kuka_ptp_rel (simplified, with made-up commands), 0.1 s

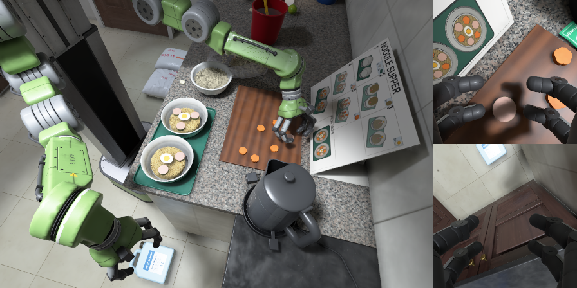R joints 28 -1 77 38 134 132 31, 534 -424 915, 16 -5 -99, 28 96 0, 59, tips 18 -38 147, 18 37 147, -18 37 147, -18 -37 147. L joints 1 42 31 14 44 -71 63, 781 114 842, 45 -36 -82, -62 -78 0, 44, tips 18 30 131, 18 -30 131, -18 -30 130, -18 30 130. Torso joints 659. Base. Camera 714 -385 1488, -23 46 -86, 89 45 1

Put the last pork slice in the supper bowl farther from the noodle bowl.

R: GRIP(59.7)
L: PTP_REL {A1 -0.02, A2 0.57, A3 -1.69, A4 0.01, A5 -0.15, A6 1.22, A7 -0.93}
L: GRIP(37.6)
L: SET_thumb({thumb_x 0.0, thumb_y -6.0, thumb_z 0.0})
L: SET_index({index_x 0.0, index_y 5.1, index_z 0.1})
L: SET_middle({middle_x 0.0, middle_y 5.0, middle_z -0.1})
L: SET_ring({ring_x 0.0, ring_y -5.8, ring_z -0.2})
